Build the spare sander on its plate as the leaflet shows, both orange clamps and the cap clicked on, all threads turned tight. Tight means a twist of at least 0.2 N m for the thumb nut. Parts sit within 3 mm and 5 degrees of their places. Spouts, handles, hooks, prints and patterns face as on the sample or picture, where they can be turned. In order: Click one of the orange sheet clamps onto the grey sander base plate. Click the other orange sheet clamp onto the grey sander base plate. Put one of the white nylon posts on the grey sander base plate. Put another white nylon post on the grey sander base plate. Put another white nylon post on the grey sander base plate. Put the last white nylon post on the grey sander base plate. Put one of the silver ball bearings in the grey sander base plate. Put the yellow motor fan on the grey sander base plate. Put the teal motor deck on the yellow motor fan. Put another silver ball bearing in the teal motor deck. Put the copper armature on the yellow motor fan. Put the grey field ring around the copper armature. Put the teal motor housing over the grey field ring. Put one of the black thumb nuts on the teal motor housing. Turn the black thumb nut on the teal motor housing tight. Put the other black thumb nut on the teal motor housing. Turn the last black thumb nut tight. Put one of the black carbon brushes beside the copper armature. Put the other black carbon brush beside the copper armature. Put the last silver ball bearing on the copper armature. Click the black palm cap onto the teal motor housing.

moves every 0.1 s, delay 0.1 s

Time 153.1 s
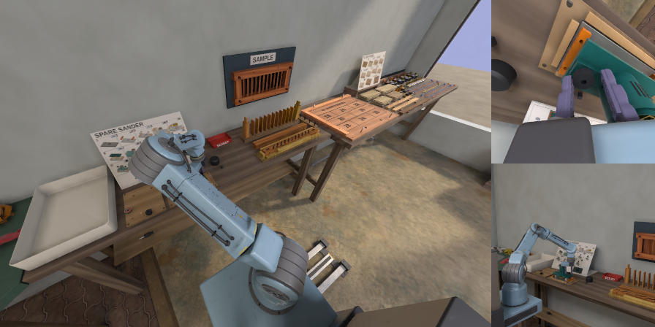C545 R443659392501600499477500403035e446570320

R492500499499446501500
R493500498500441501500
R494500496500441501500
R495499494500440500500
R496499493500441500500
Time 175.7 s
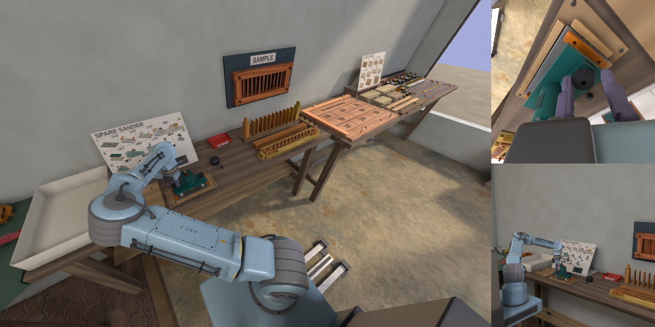C545 R417658371500600499401500515034e427587292

R501500502500486500500e502497503
R502500504500471501500
R500500506500457501500
R499500507500446501500
R496500506500441500500
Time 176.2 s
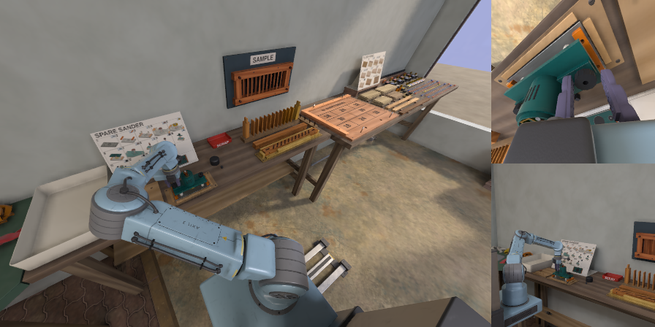C545 R417658373500600499403499476034e429583296

R495499506500441500500
R493499505500440501500
R493500504500440501500
R493500501500441501500
R492500499500440501500
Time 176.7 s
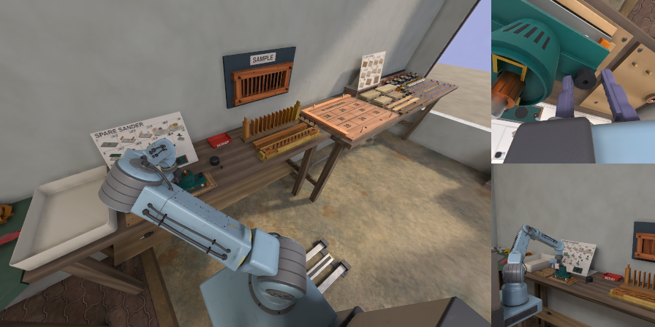C545 R415658375500600500479500402034e437573305

R493499498500441501500e512489512
R493500496500439500500
R495501495500440500500
R496500494500442501500
R498499495500453501500
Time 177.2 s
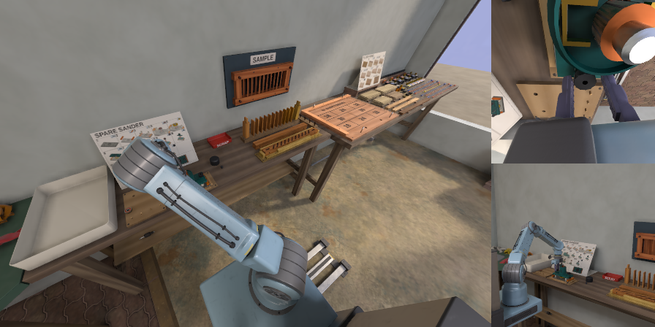C545 R411659374500600499580500440034e444566312

R499500495500464500487
R501500497500480500500
R502500499500496500500
R501500501500513500500
R501500502500528499494
